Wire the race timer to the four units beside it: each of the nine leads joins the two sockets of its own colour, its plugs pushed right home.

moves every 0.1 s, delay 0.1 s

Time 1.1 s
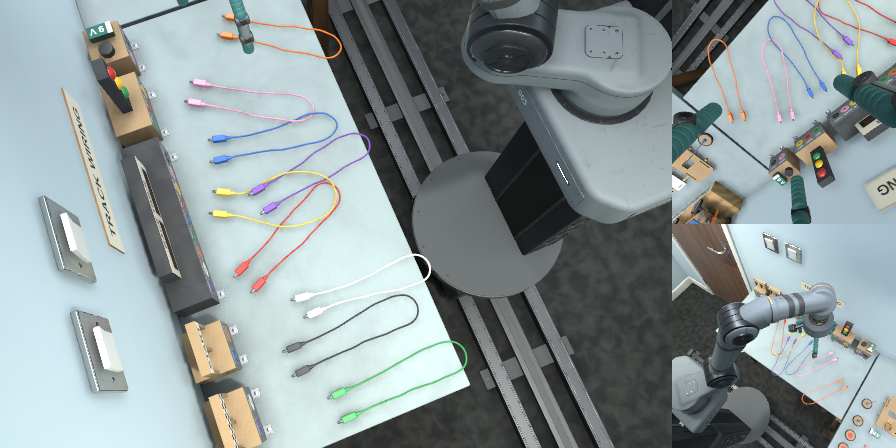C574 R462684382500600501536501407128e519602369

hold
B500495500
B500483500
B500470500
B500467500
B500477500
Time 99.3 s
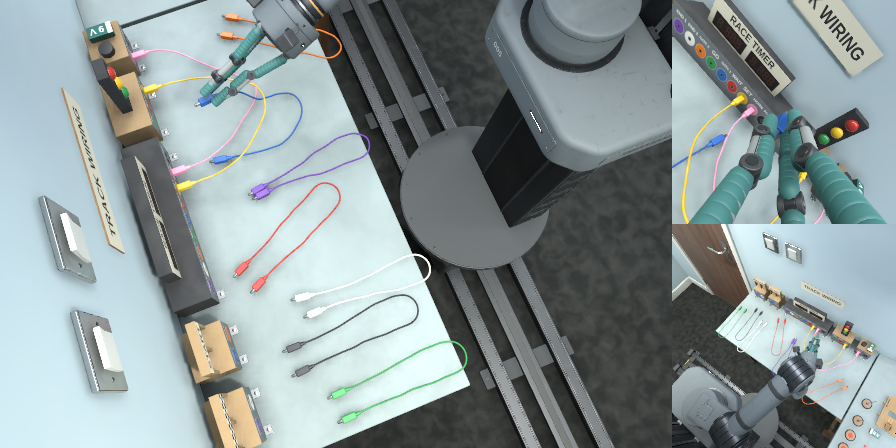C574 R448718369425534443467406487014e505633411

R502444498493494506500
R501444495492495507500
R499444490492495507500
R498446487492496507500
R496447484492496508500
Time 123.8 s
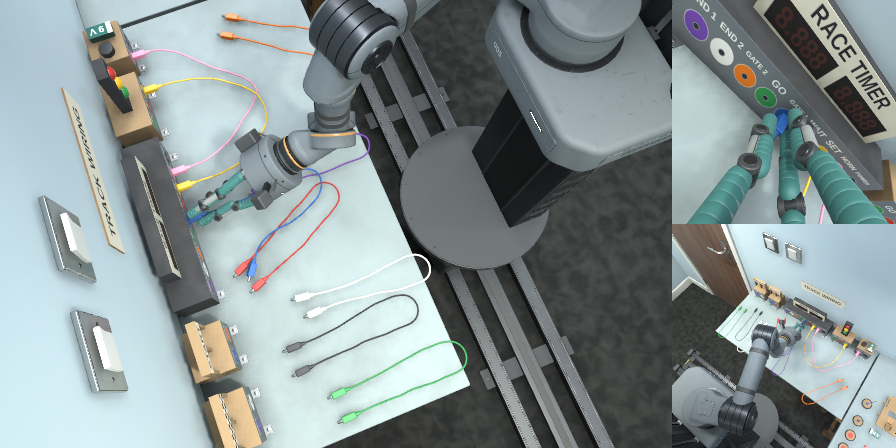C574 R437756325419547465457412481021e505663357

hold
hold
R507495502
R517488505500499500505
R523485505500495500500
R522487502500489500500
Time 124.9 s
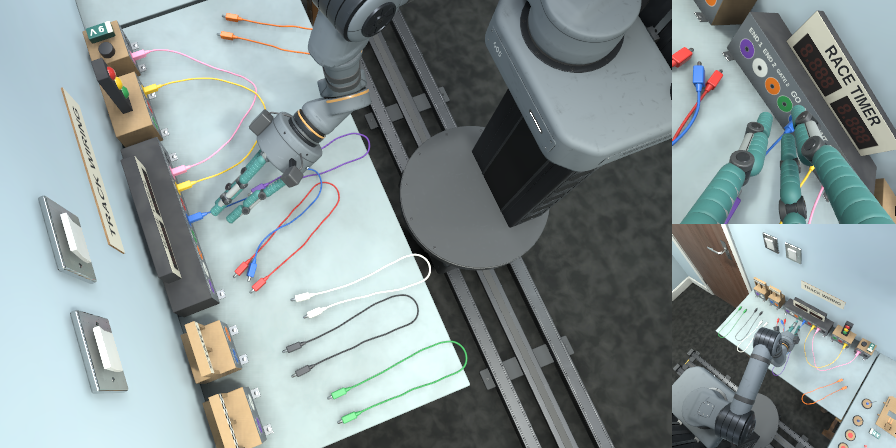C574 R452749325432547443464412469026e504655369

R512501492500482500500
R512502492500482500500
R512504492500482499500
R512505491500482499500
R512506491499482500500
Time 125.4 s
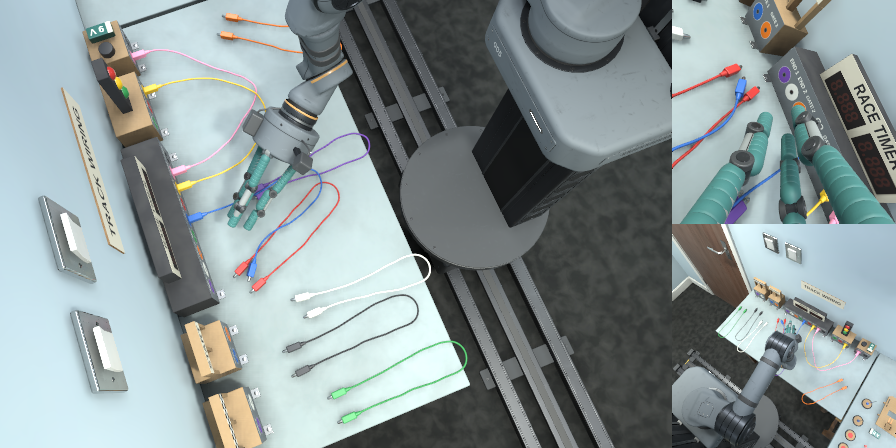C574 R458750320454547425476412460026e496656379

R514508491500483500500
R516511490500485500500
R512508492500490500500
R505504497
hold
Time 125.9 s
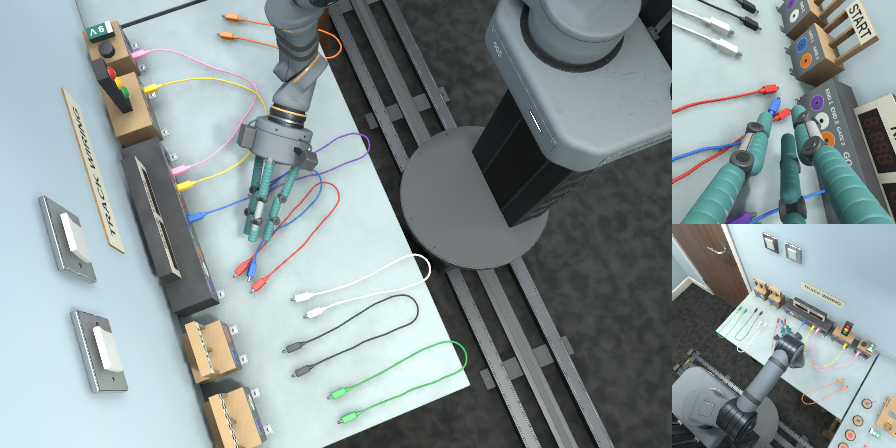C574 R465754316474547415486412455026e492661381

hold
R498501491500500500474
R496503482500499500500
R494505474
R493506473500499500500
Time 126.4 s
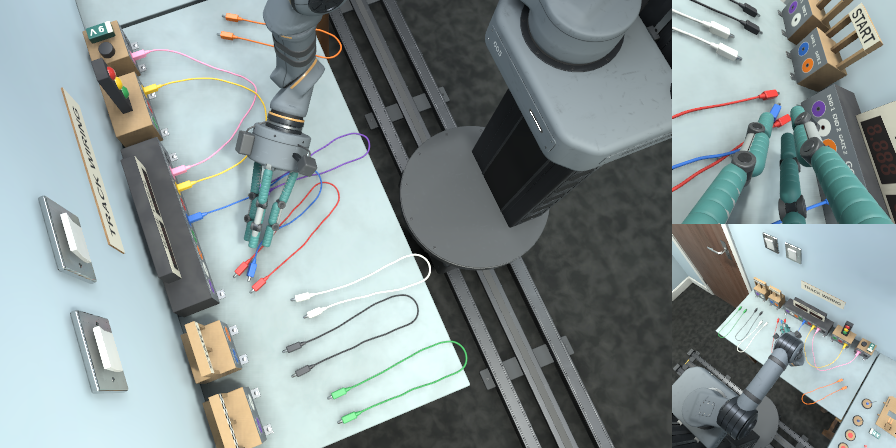C574 R464755311475547415487412455017e492663376

R494507476
R496509483
R498510490500500500500
R498509495
R499506498
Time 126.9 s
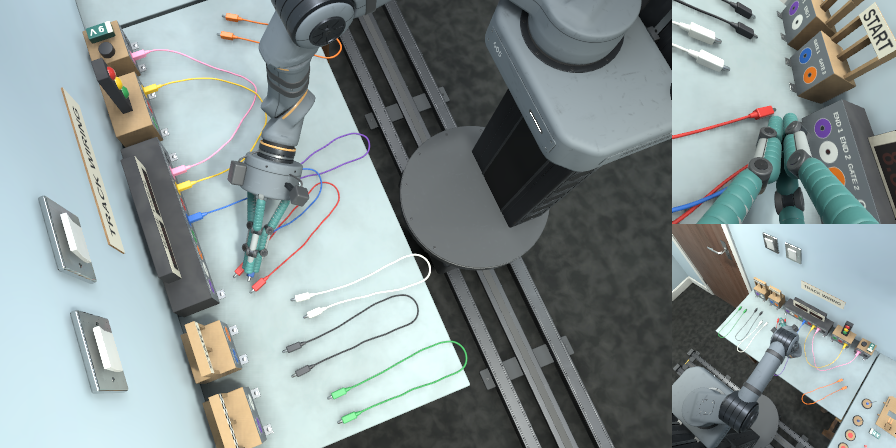C574 R461760301476547415487412455002e491668370

hold
hold
hold
hold
hold
R500500501
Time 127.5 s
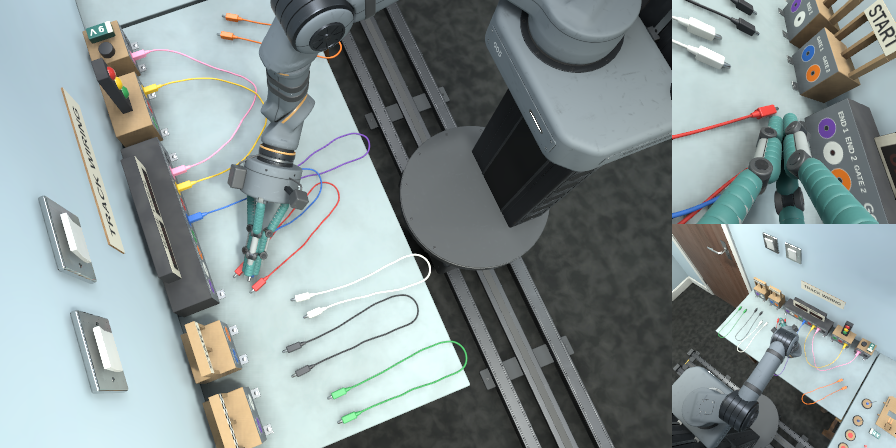C574 R461761301476547415487412455001e491668370

hold
hold
hold
R500501500
hold
R502502501
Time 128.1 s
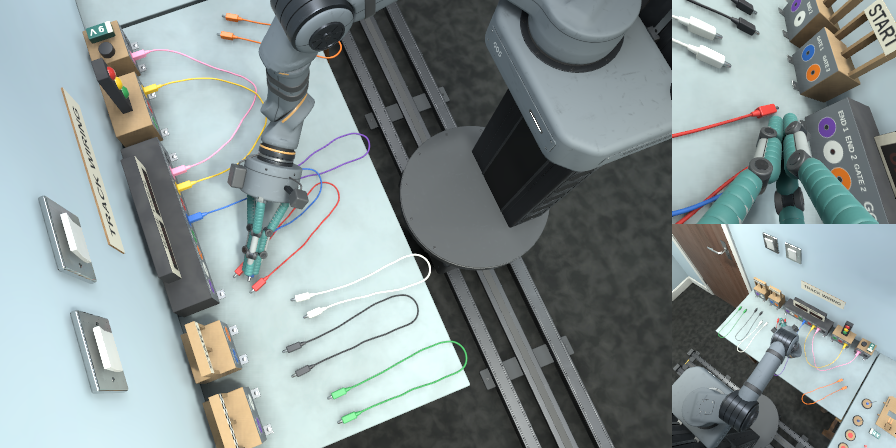C574 R461761301476547415487412455001e491669370

R505502503
R508502506
R511502508
R511502509
R511501509
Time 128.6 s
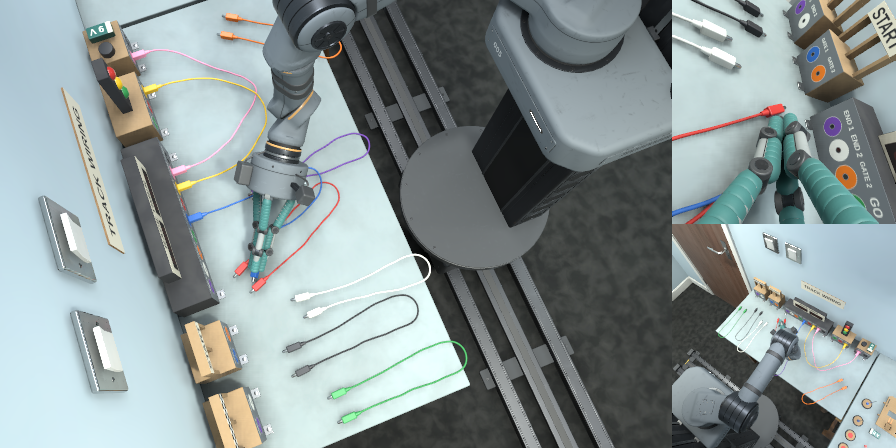C574 R465761304476546415488411455001e492669371

R511501508
R509501506
R506501504
R503500502
hold
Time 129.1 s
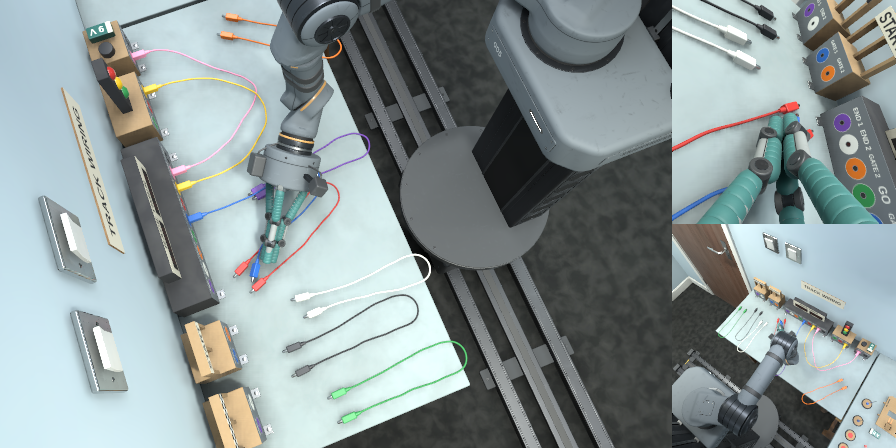C574 R469762307476547415487412455001e493668373

hold
hold
hold
hold
hold
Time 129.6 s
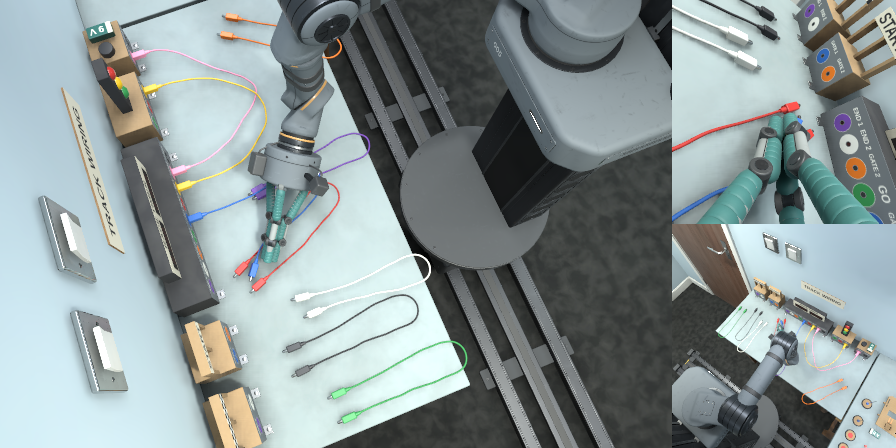C574 R469762307476547415487412455001e493668373

hold
hold
hold
hold
R495495496
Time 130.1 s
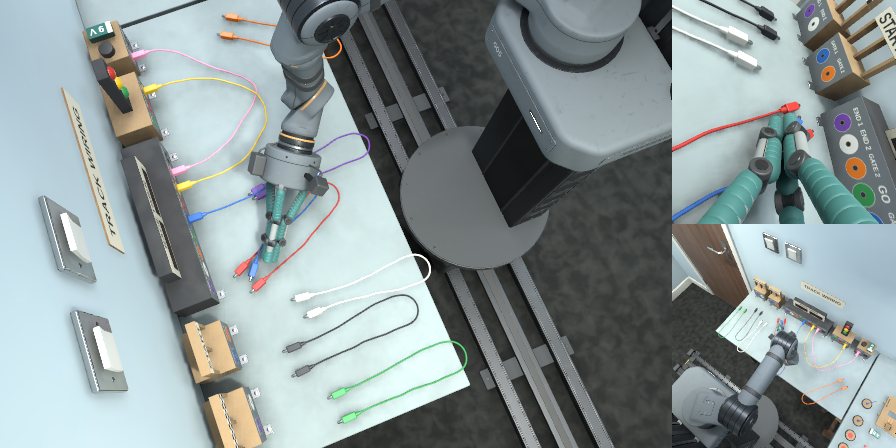C574 R469762307476547415487412455001e493668373

R489490492
R485493489
R484498489
R487503492501500500500
R492505495
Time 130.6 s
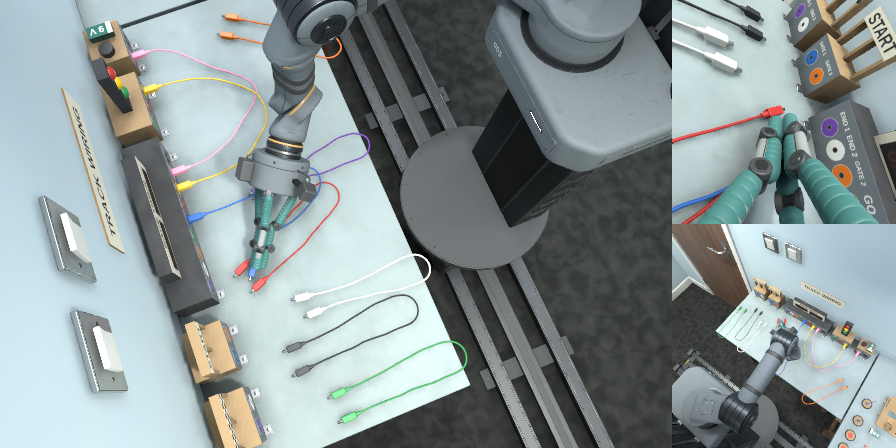C574 R463759303476547415487412455001e491667370

R497504498500500500500
hold
R499500500
hold
hold
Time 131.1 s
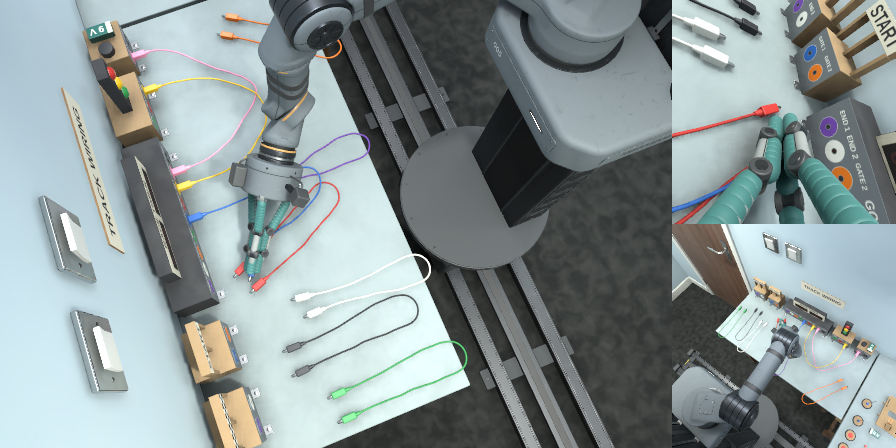C574 R462761302477547415487412455001e491668370

R500501500
R500502500
R500502500
R500502500
R500502500
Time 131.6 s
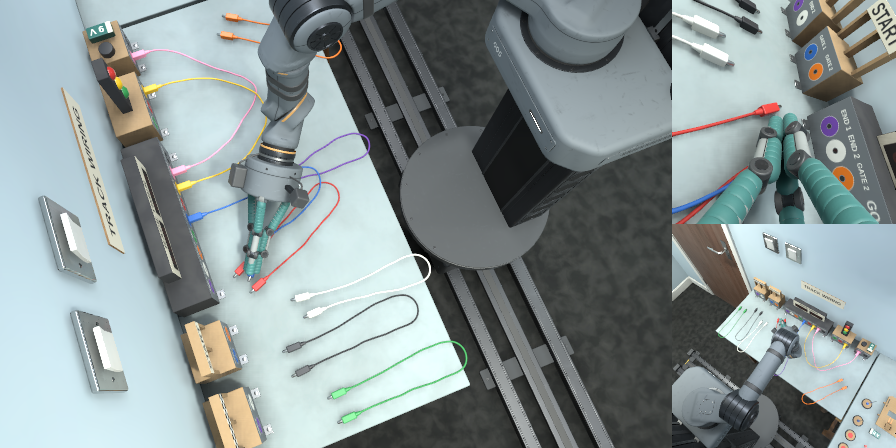C574 R462761302477547415487412455001e491669370

R501503500
R501503500
R501503500
hold
hold
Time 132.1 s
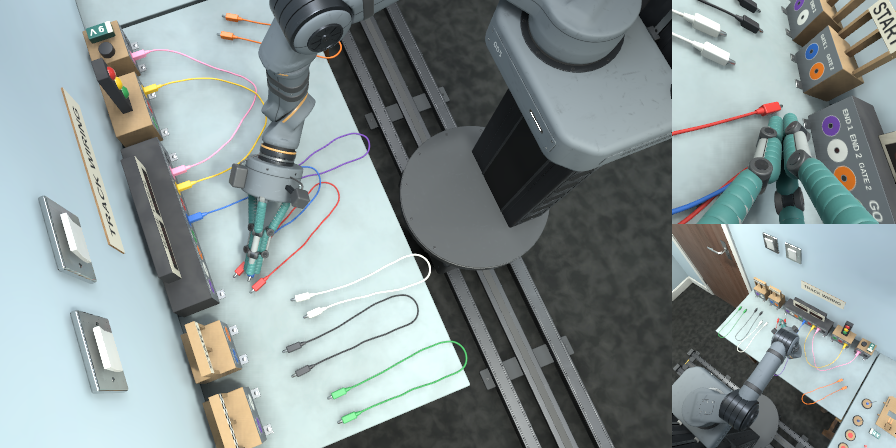C574 R462762302476547415488412455001e491669370

R501503501
R503503502
R506503504
R507503506
R510503507
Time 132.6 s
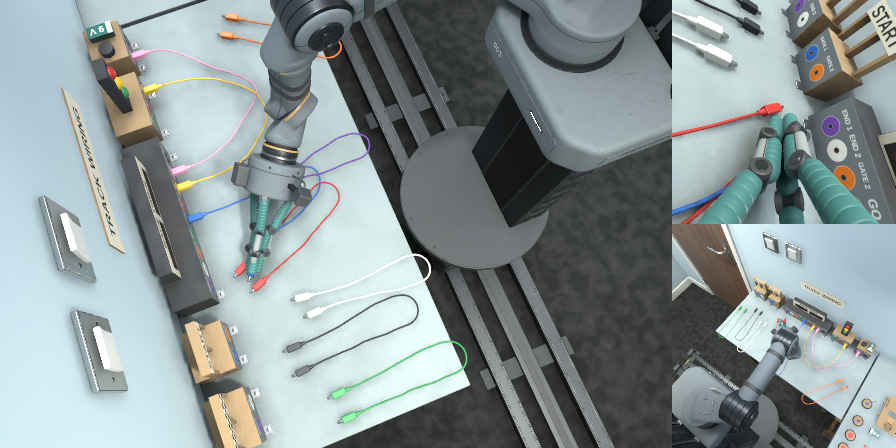C574 R463761303476546415488411455001e491669371

R511503507
R511503507
R511502507
R509502506
R506500504
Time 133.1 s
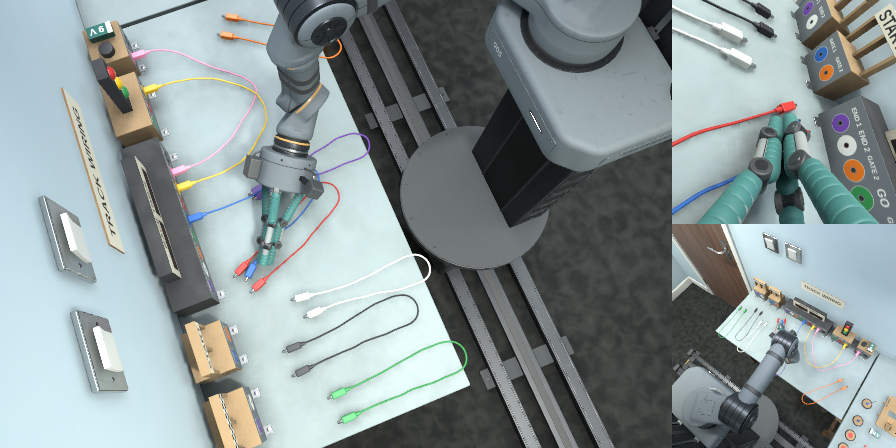C574 R468762306476547415487412455001e492668372

R504500503
hold
hold
hold
R503492506500501500500
R507484513500504500520
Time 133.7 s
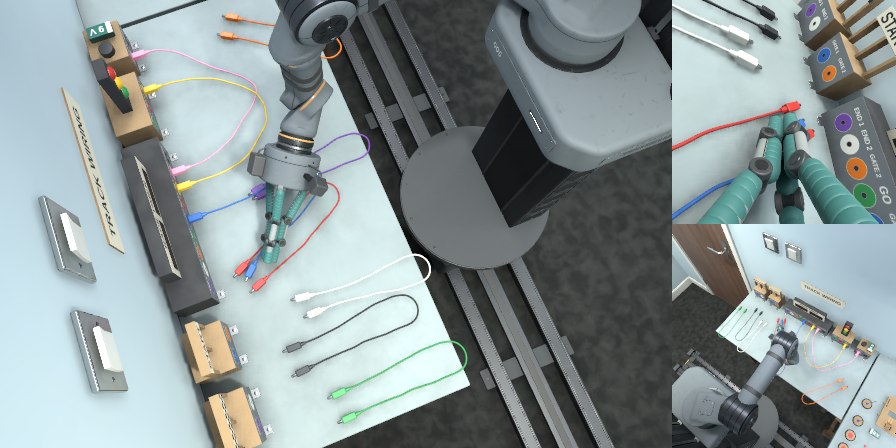C574 R470762307476547415487412455001e493667373

R510482518500509500500
R512487521500513500500
R512493522500515500500
R511497522499516500500
R511499522499516500500
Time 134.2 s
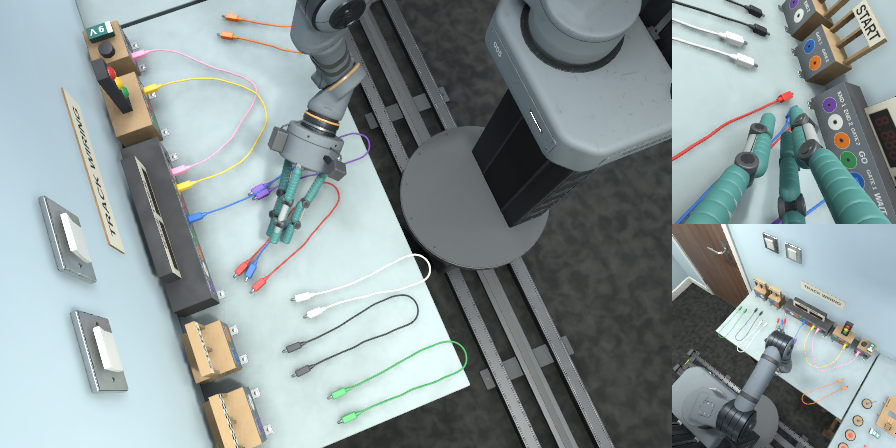C574 R475755318460548422478412458022e501661372

R512500523500515501500
R512500524500513501500
R512500523500511500500
R507500515500506500500
hold
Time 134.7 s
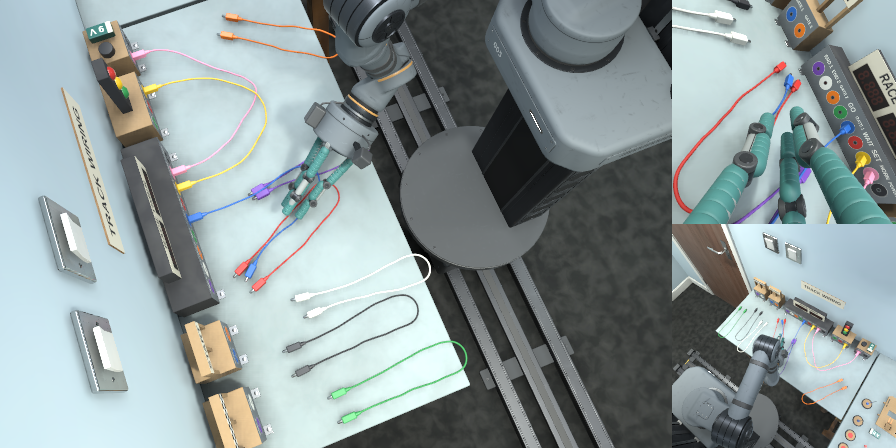C574 R481754330442547434469412464022e511662369

hold
R500501499
R501502499
R505507493500502500500
R508514487
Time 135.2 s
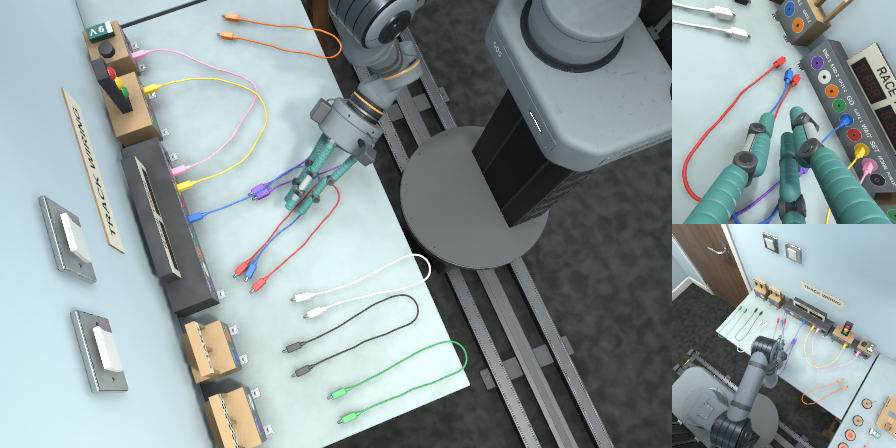C574 R481755330441547434469412465022e513664367

R507520486500502500500
R502520490500502500500
R495513491
R489505490500500500500
R486501488500499500500
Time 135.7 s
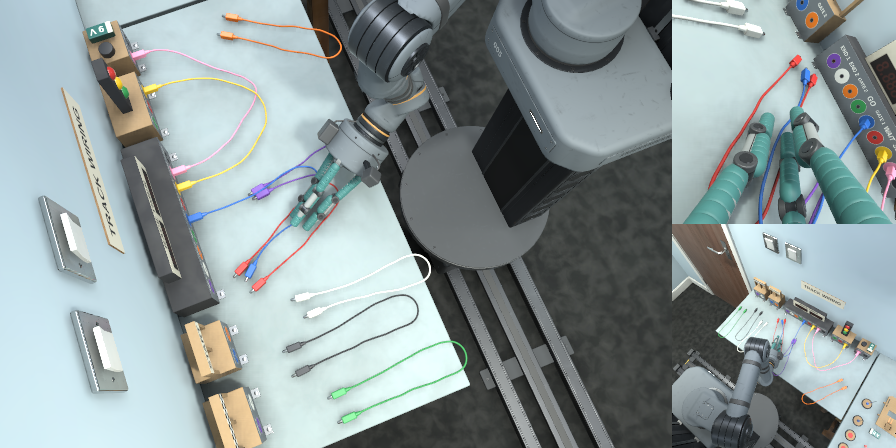C574 R483763324440547435468412466021e516671360

R484502486
R484501487500499500500
R483501487500499500500
R485501486
R485501486500499500500
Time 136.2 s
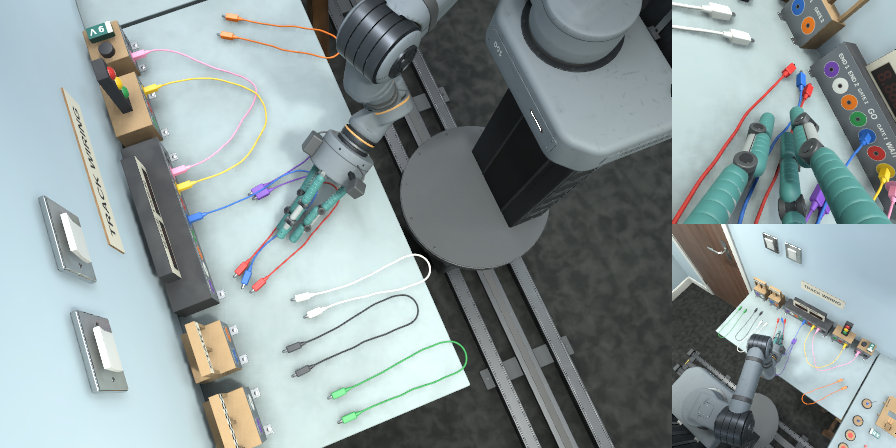C574 R476763318441547434469412465022e512670359

R486501486501497500500
R486501487501496500500
R486502486500495500500
R487502487500494500500
R487502486500494500500
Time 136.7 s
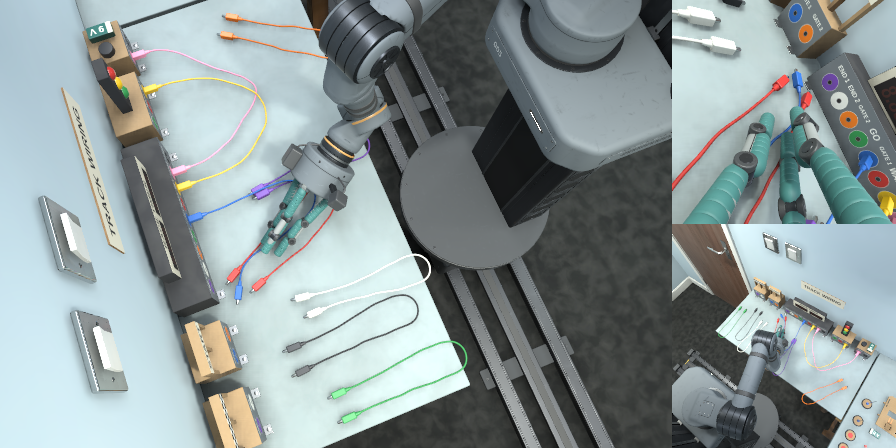C574 R469763311446547430471412463021e505669360

R488502485500494500500
R488502485500494500500
R488502486500494500500
R492502491500496500500
R496502495
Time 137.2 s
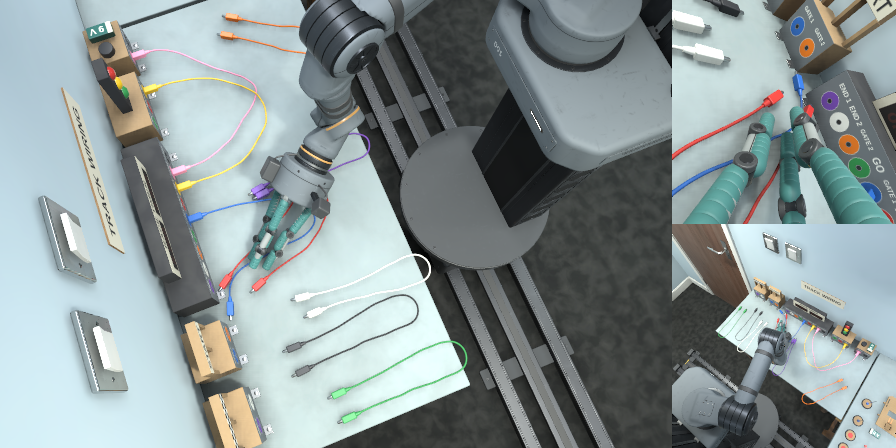C574 R464763305453547425476412460021e500669361

hold
hold
hold
hold
R501495500500503500500
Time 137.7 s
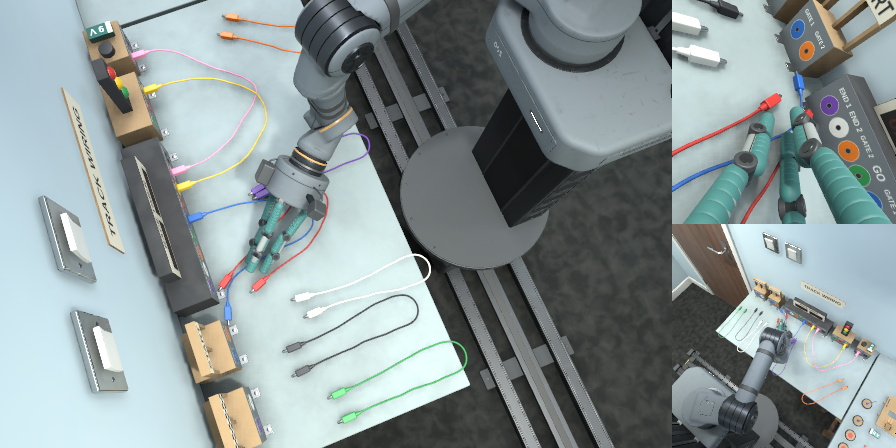C574 R463763304454547424476412460021e500669361

R502488501500506500500
R503488501500509500500
R503492502500513500500
R503495502500516500500
R503495502500516500500
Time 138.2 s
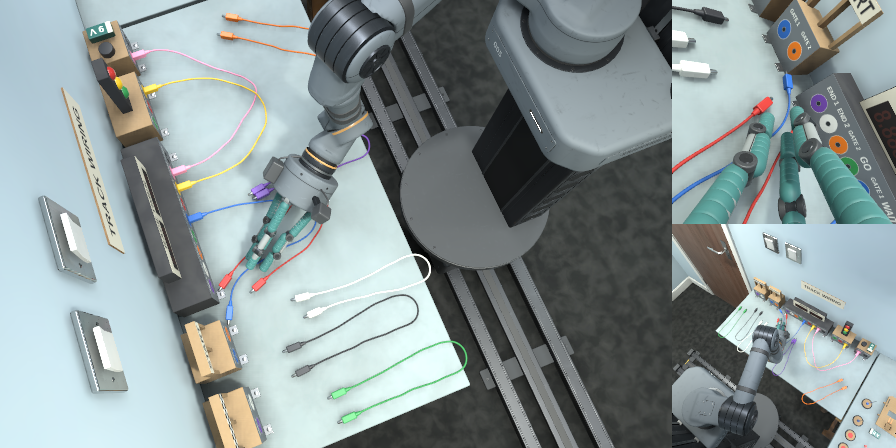C574 R464759305443547433469412464022e508664353

R505496503500516500500
R505496503500515500500
R503497502500509501500
hold
R500501500500501500500
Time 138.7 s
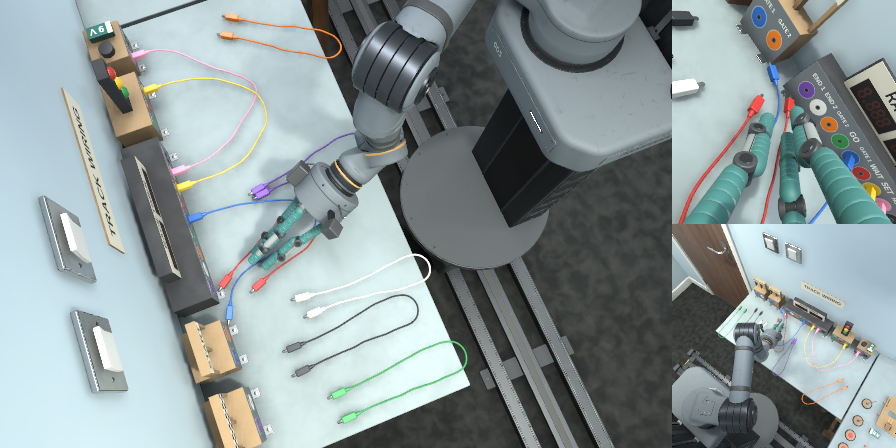C574 R466757306429547447463412472022e518663345

R500500500
R500500499500500500478
R495505496500499500500
R492510492500498500500
R492514491500498500500
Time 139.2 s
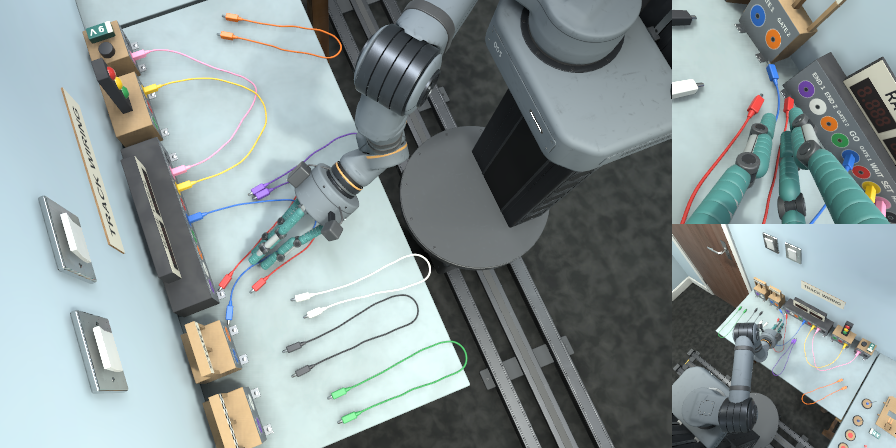C574 R465758304429547447463412472011e517665344

R495514493500498500500
R497512497
R500508500500499500500
R505505504
R509502507
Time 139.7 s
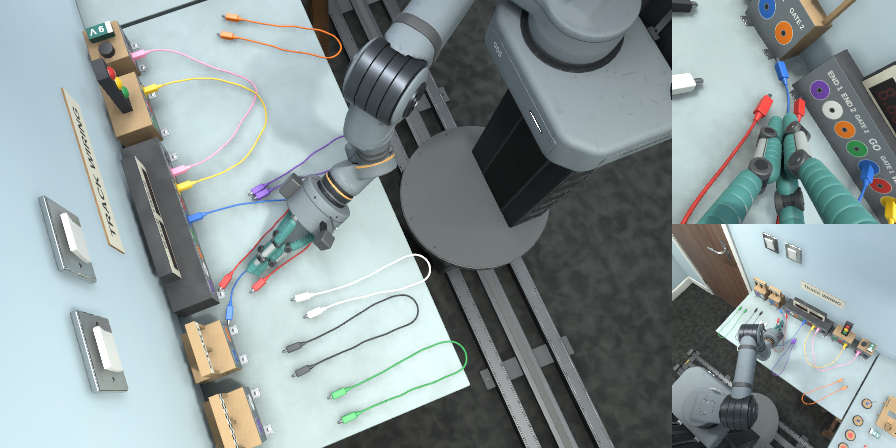C574 R463764302431546445464411471002e515670344

R514501512
R518501516
R519501517
R519501517
R519502517
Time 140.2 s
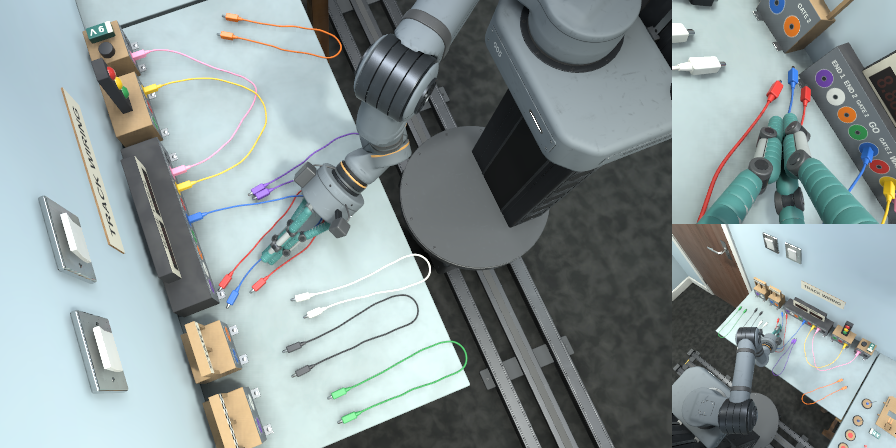C574 R471764309431546445464411471001e520670346

R519502518
R519501518
R519501518
R519501517
R518501517
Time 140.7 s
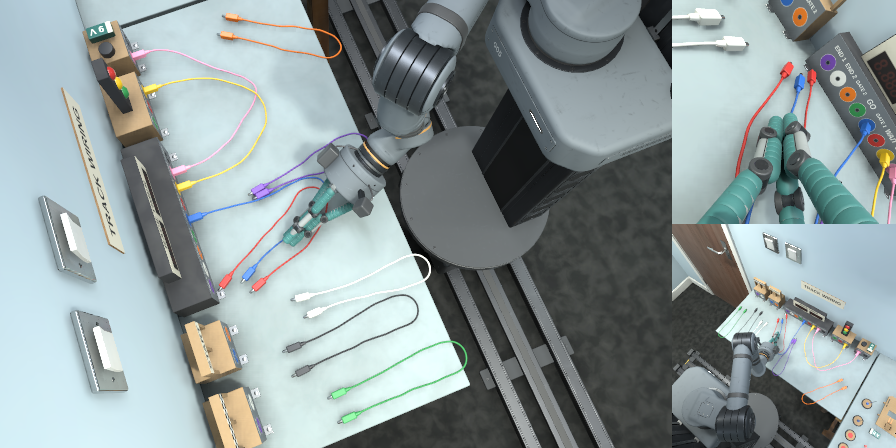C574 R481764318431547445464411471001e527671349

R516501515
R512500512
R505490506
R498480499501500500520
R491478491
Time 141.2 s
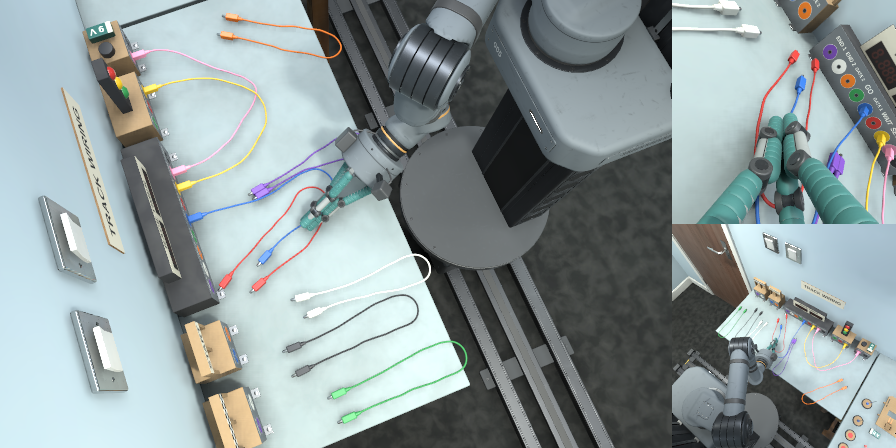C574 R486761323431547445463412471001e529668350

R486482488500500500500
R489489492e493489496
R496496497e496497496
hold
hold
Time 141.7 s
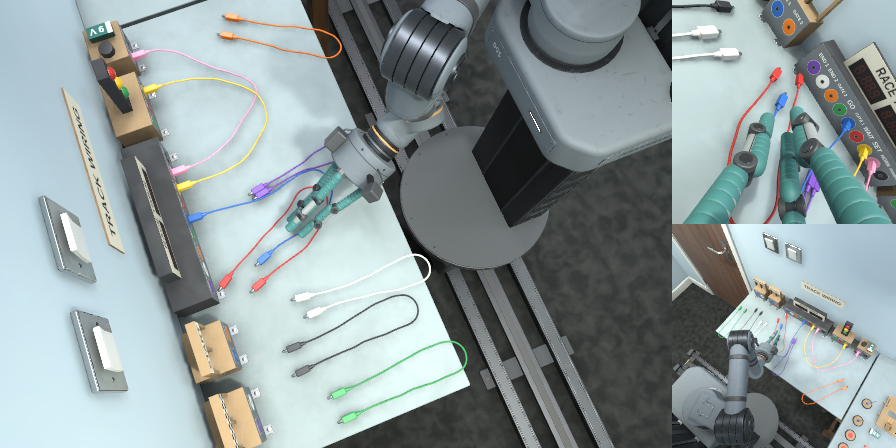C574 R482755320431547445463412470022e526662349

hold
hold
R493502495500499500504
R487504489
R481506485500498500500
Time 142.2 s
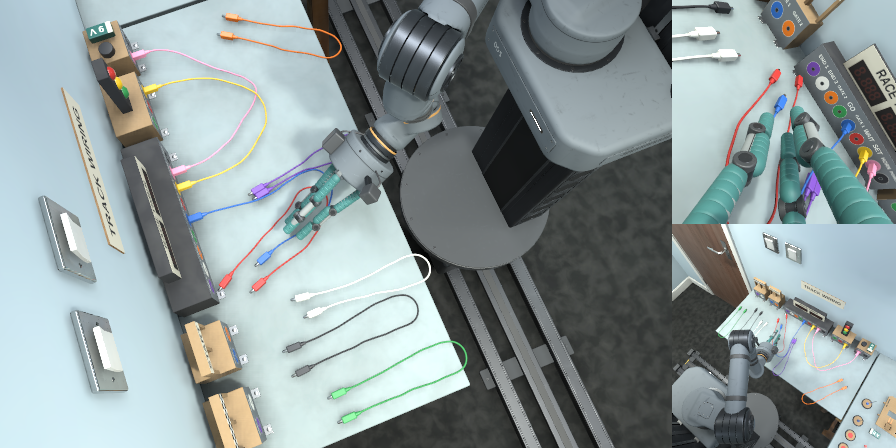C574 R479755317431547444464412470026e524663349

R479507483500497500500
R480508485500497500500
R483509486500497499500
R488511490500497499500
R493512494500498500500
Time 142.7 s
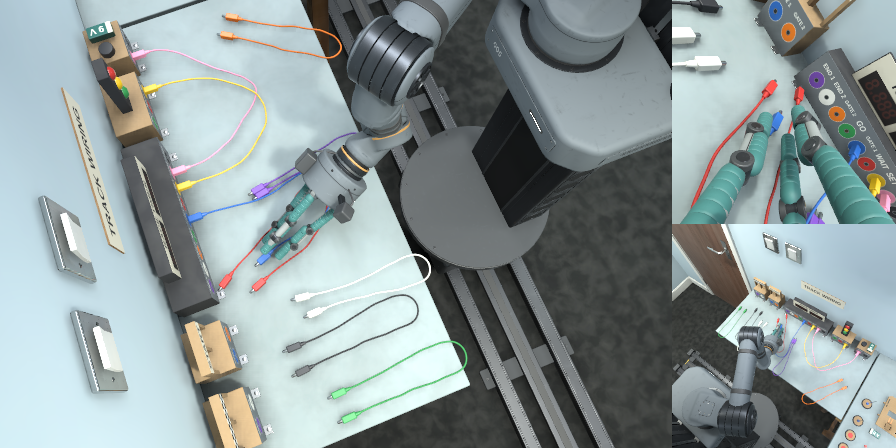C574 R470760310435547441465412469026e515666349

R497510498
R499506498500499500474
R500504499
R499504500
hold
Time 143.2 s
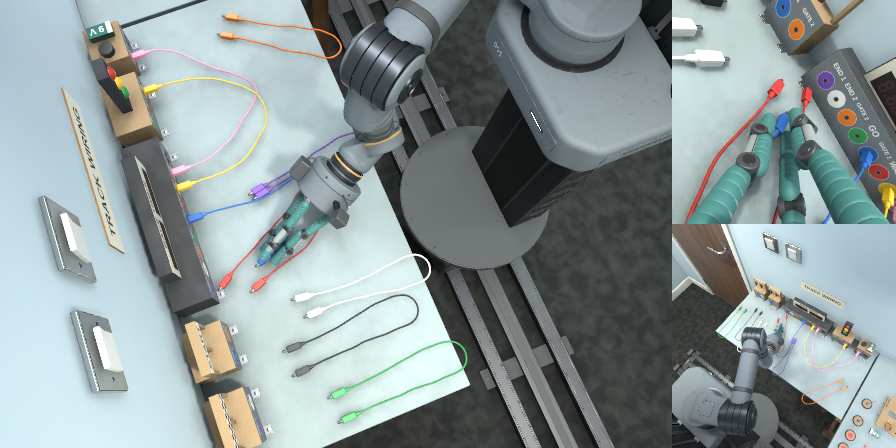C574 R469763309435547440466412468015e514670349

hold
hold
hold
hold
hold
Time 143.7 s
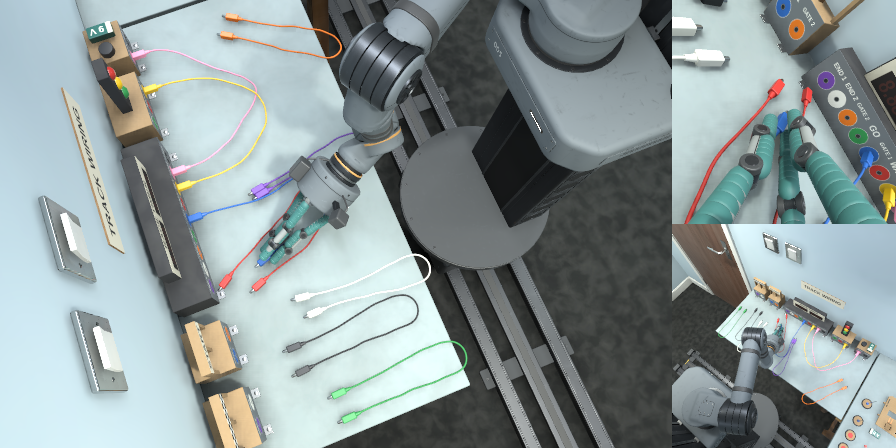C574 R469764309435547439466412468014e514670349

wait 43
R499499501
R500488500
R501473497500502500500
R503460493500504500500
R504453486500506500500
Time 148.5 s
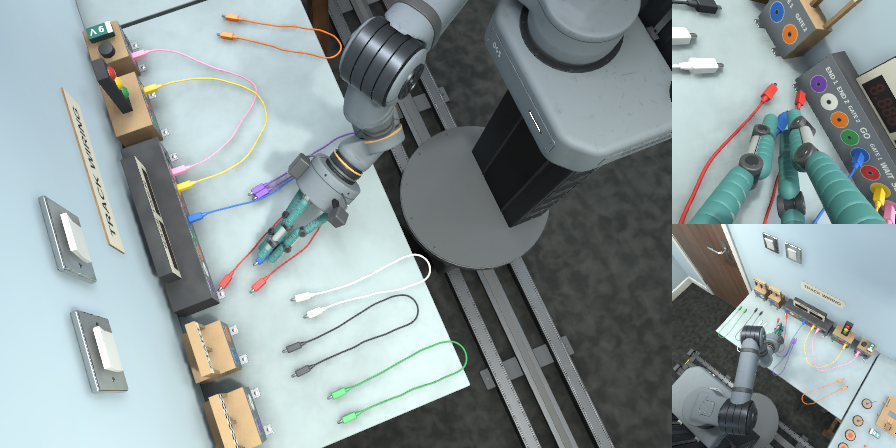C574 R469756308434547441465412469014e517659348

R503455476500508500500
R503462466500509501500
R503476456500510501500
R503490450500510500500
R503504448500510500500
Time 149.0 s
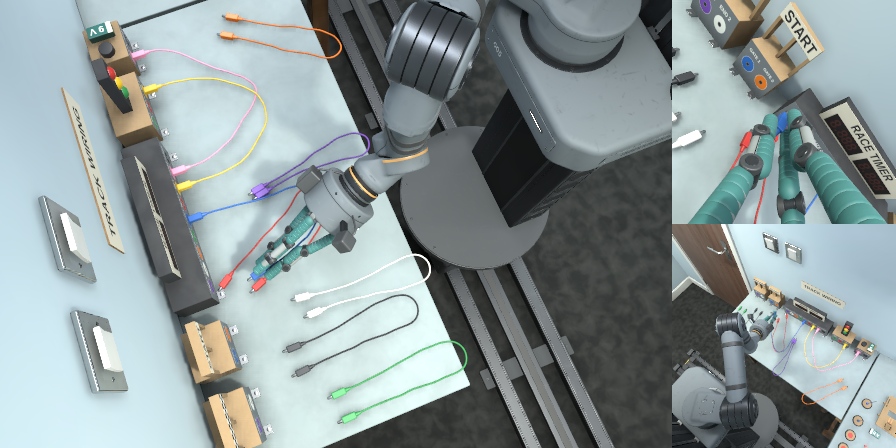C574 R470737292426547452461412474014e529644333

R503516450500510500500
R501529458500509500500
R498538467500507500500
R496538478499505500500
R496532487499503500500
